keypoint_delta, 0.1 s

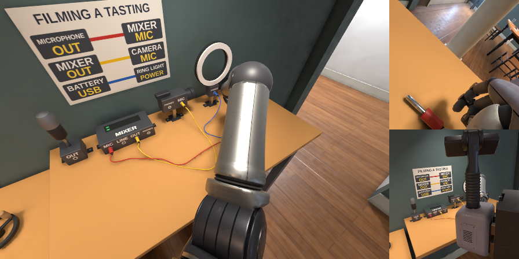R 217 522 490, 12 99 6, 49 0 -87, 15, tips 14 20 90, 14 59 91, 5 37 62, -9 34 55. Base. Head -62 46. Camera 550, 0 72 70, 100 0 0

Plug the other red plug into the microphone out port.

R509525501503500496496500508t500505500i500495500m500499500r500500500 B500500500 E501500
